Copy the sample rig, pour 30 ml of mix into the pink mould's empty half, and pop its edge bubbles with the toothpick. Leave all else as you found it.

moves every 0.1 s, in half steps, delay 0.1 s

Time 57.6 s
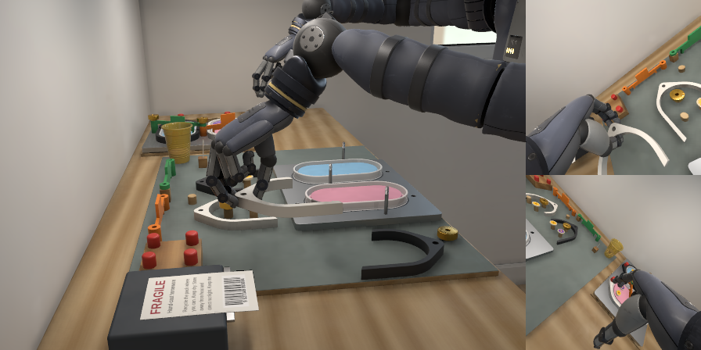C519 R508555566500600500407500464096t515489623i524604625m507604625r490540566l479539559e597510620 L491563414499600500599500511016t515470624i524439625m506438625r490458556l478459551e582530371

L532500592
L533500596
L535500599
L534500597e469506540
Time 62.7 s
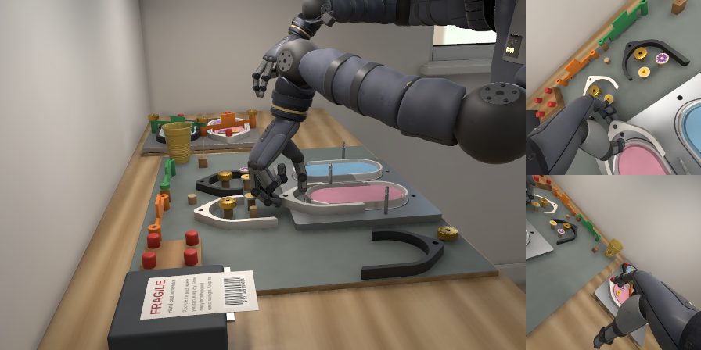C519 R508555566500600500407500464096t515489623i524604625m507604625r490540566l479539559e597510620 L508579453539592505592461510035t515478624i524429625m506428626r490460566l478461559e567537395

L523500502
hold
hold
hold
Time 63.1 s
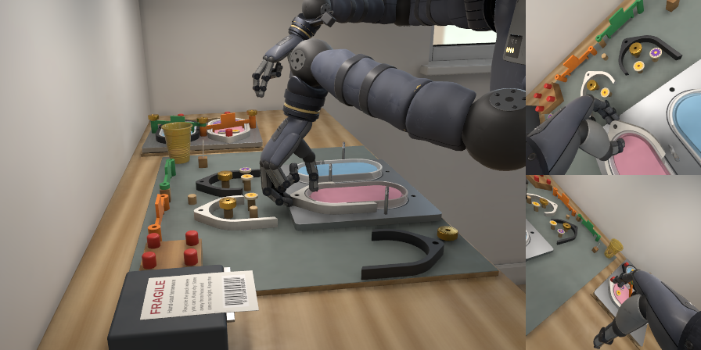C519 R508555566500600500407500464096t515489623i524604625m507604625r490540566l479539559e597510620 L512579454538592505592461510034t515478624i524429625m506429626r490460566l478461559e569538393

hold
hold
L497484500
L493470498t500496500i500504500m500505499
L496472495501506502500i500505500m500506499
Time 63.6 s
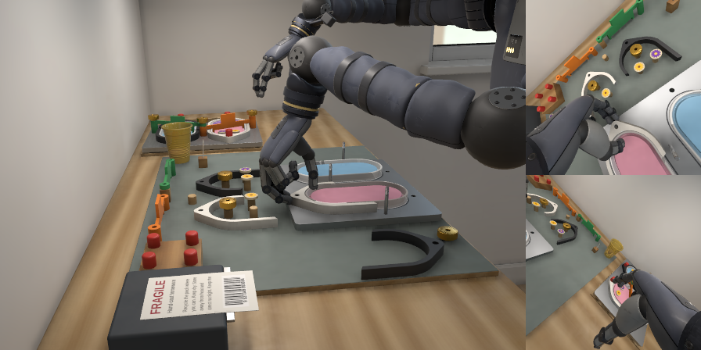C519 R508555566500600500407500464096t515489623i524604625m507604625r490540566l479539559e597510620 L512577453539592505592461510034t515478624i524429625m506429626r490460566l478461559e568538393

L503482495503512503500t500496500i500505500m500506500
L509492492503516503500t500496500i500504500
L512496490504520502500m500502500
L521500485505530503500t500499500
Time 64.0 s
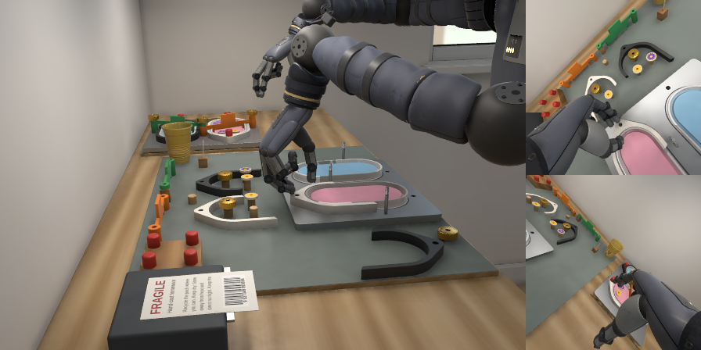C519 R508555566500600500407500464096t515489623i524604625m507604625r490540566l479539559e597510620 L513574452537593502593463501023t515473624i524435625m506435626r490460566l478461559e569536391

L527500479508544506500t501493498i499504499m500505498r500500499l500500499
L536500471512556508500t500498500i500502500m500501500r500499500l501500500e542500442
L545500466513566509500t501492498i499504499m500504499r500499498l501500499
L546500465513570509500t499502501i500498500m500498501r500500501l500500501
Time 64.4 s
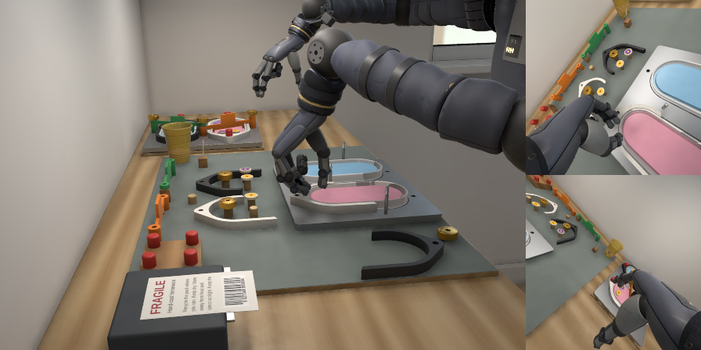C519 R508555566500600500407500464096t515489623i524604625m507604625r490540566l479539559e597510620 L519574447533594496588468466015t516468623i524438625m506438625r490460566l479461559e575537382

L546500465513570509500
L546500465513570509500
L546500465513570509500
L546500465513570509500
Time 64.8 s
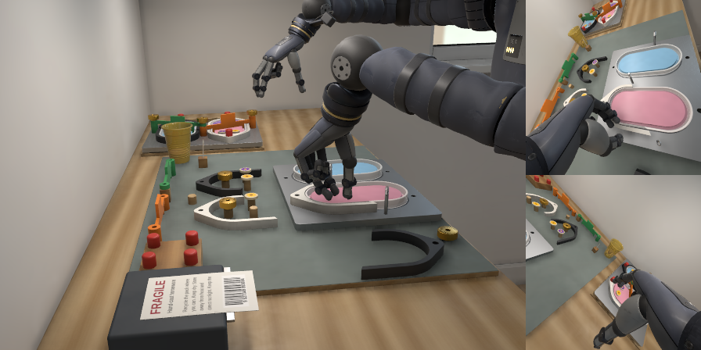C519 R508555566500600500407500464096t515489623i524604625m507604625r490540566l479539559e597509620 L529574439522597491561480423018t515470624i523436625m506437625r490460566l478461560e586537371

L546500465513570509500
L546500465513570509500
L545500464512570511500
L544502465511566509500
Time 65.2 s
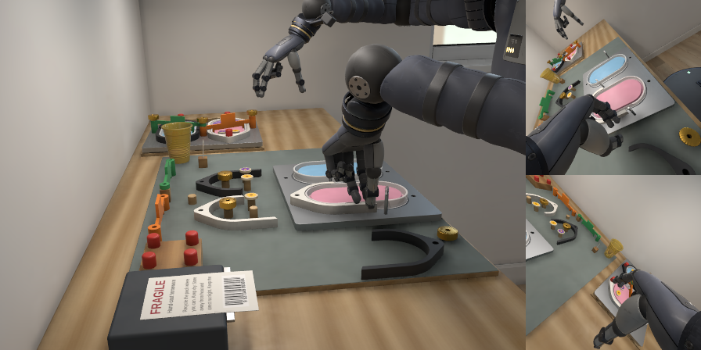C519 R508555566500600500407500464096t515489623i524604625m507604625r490540566l479539559e597509620 L538574432510599493515492401019t515470624i523436625m506437625r490460566l478461560e595537365

L538502470509558508500
L529502475510550505500
L521502482507540505500
L517508486505528503500
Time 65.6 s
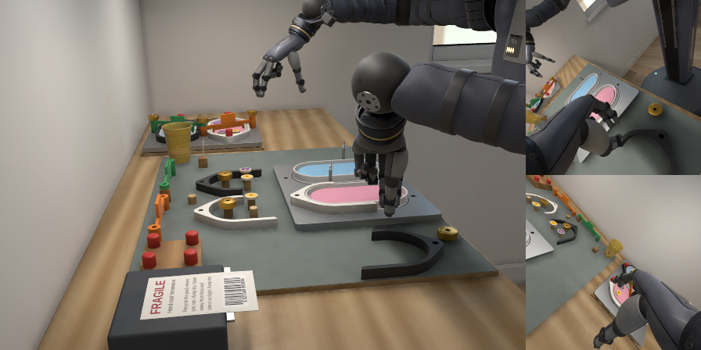C519 R508554566500600500407500464096t515489623i524604625m507604625r490540566l479539559e597509620 L545574426502600498474499403019t515470624i523436625m506437625r490460566l478461560e599536362

L515514487504518502500
L509512492501510502500
hold
hold
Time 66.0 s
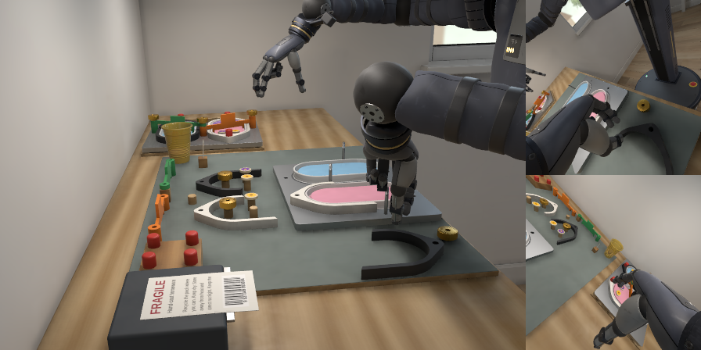C519 R508554566500600500407500464096t515489623i524604625m507604625r490540566l479539559e597509620 L548577424500600500463500407019t515470624i523436625m506437625r490460566l478461560e601537361

hold
hold
hold
L502518499
L503536500
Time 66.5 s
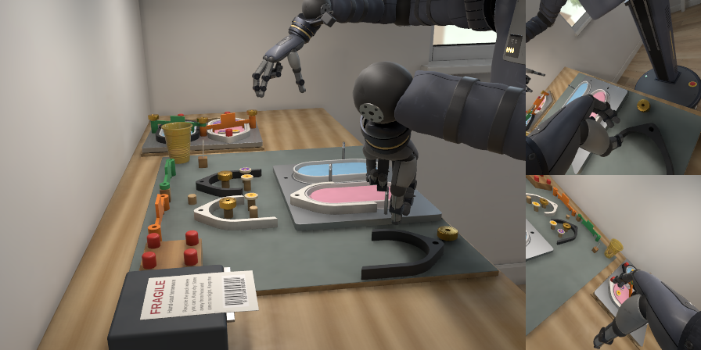C519 R508555566500600500407500464096t515489623i524604625m507604625r490540566l479539559e597509620 L548577424500600500463500407019t515470624i523436625m506437625r490460566l478461560e601537361

L503542500
L502536499
L502520499
hold
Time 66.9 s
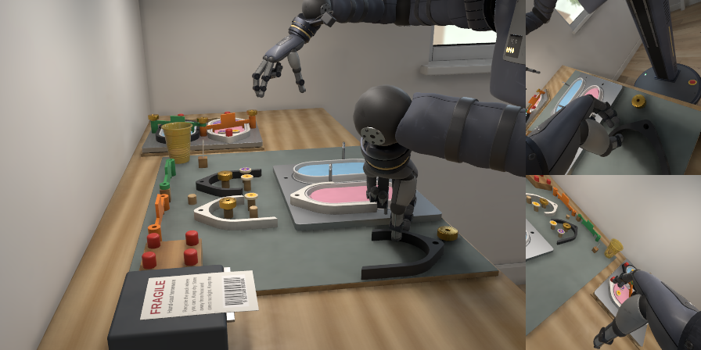C519 R508555566500600500407500464096t515489623i524604625m507604625r490540566l479539559e597509620 L548584424500600500463500407019t515470624i523436625m506437625r490460566l478461560e602540362

L500502500
Lt500496500i500503500m500504500e497494497
Lt500495500m500505500
Li500504500m500505500
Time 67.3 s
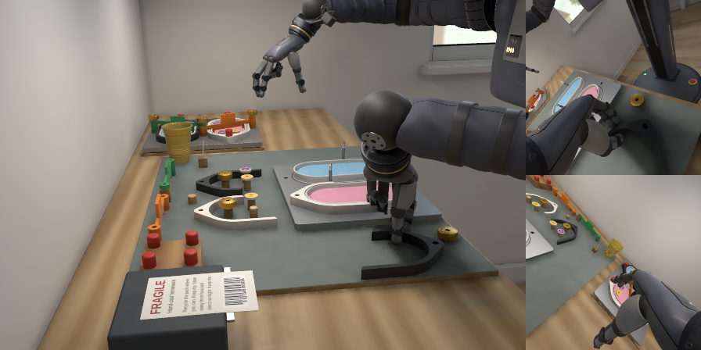C519 R508555566500600500407500464096t515489623i524604625m507604625r490540566l479539559e597510620 L548585424500600500463500407018t515470624i523437625m506437625r490460566l478461560e602539362

Lt500494500i500504501m500505500
Lt500494500m500505500
Lt500493499i500505500m500505500
Lt500491499i500507500m500506500
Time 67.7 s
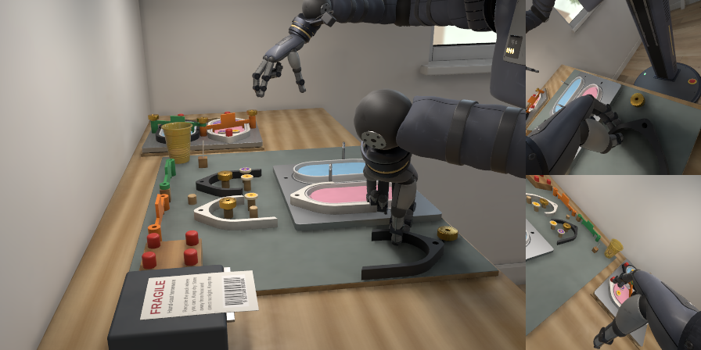C519 R508554566500600500407500464096t515489623i524604625m507604625r490540566l479539559e597510620 L548585424499600500463499407010t515468625i524442626m506444626r490460566l478461560e602539362

Lt500490499i500507500
Lt500492498m500501499
Lt501487496i499504498m500504497r500500499l501500499
Lt502480492i498507496m499508495r500500497l501500497
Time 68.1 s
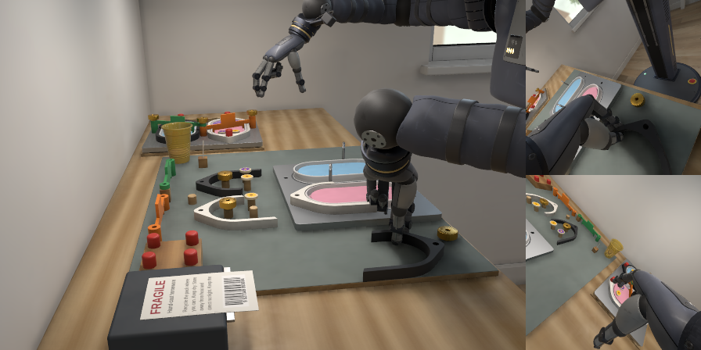C519 R508554566500600500407500464096t515489623i524604625m507604625r490540566l479539559e597510620 L548585423499600500463499407004t515466626i524448626m506447626r490460566l478461560e602539362

Lt502473489i497509495m499511494
Lt502475490r500500497l501500497
L503498503i498510496r500500497l501500498
L501472502r500500497l500500498
